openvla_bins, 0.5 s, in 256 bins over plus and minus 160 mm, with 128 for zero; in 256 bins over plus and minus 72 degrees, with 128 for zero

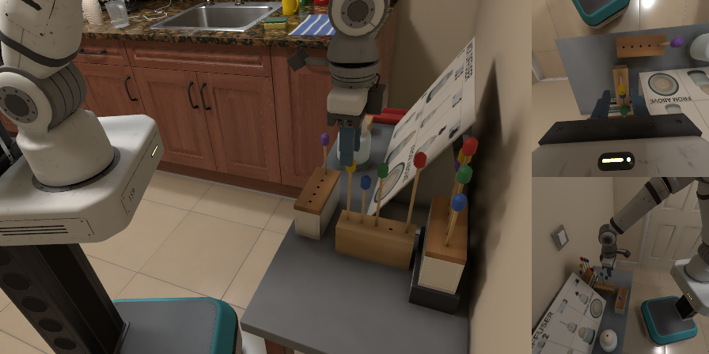R 138 -43 604, 10 80 59, 40 -58 71, 36. Base. Camera 1342, -9 -80 -59

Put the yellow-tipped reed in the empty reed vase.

130 142 139 128 128 128 83 128 128 128
